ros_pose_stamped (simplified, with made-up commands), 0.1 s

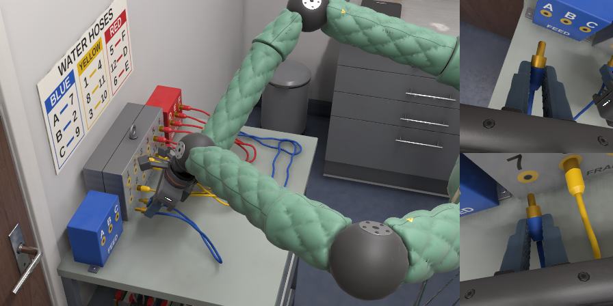R 945 128 60, 66 7 -75, -6 -99 -14, 15. L 885 304 213, 53 4 -85, 9 -100 0, 15. Base. Camera 501 1300 1238, 15 -76 -63, -98 -20 1
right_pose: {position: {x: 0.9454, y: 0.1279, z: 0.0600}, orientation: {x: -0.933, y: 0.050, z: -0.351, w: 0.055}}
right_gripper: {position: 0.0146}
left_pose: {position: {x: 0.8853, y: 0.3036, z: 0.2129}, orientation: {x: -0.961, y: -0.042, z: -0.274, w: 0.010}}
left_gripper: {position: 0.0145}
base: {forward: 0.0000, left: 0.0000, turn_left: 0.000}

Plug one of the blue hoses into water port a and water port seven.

right_pose: {position: {x: 0.9472, y: 0.1282, z: 0.0574}, orientation: {x: -0.932, y: 0.051, z: -0.354, w: 0.057}}
right_gripper: {position: 0.0000}
left_pose: {position: {x: 0.9095, y: 0.3061, z: 0.1544}, orientation: {x: -0.966, y: -0.006, z: -0.259, w: -0.001}}
left_gripper: {position: 0.0000}
base: {forward: 0.0001, left: 0.0000, turn_left: 0.000}
